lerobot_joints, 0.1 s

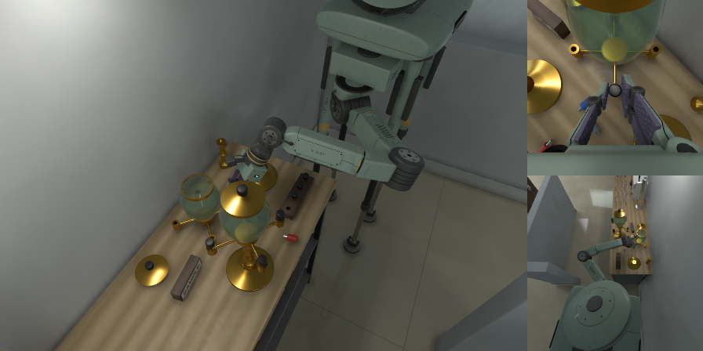R joints -53 98 73 121 93 75 -38, 724 -126 97, 44 -29 -85, -54 -84 0, 20. Torso joints 604. Base. Camera 1170 336 922, -52 -40 -76, -60 80 -1
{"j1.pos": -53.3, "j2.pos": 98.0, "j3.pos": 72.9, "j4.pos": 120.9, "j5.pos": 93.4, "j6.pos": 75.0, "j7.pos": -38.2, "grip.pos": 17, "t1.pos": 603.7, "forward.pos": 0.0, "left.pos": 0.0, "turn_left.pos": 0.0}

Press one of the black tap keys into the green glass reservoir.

{"j1.pos": -52.9, "j2.pos": 97.8, "j3.pos": 73.4, "j4.pos": 120.5, "j5.pos": 93.9, "j6.pos": 74.7, "j7.pos": -38.1, "grip.pos": 10, "t1.pos": 603.7, "forward.pos": -0.2, "left.pos": 0.1, "turn_left.pos": 0.0}
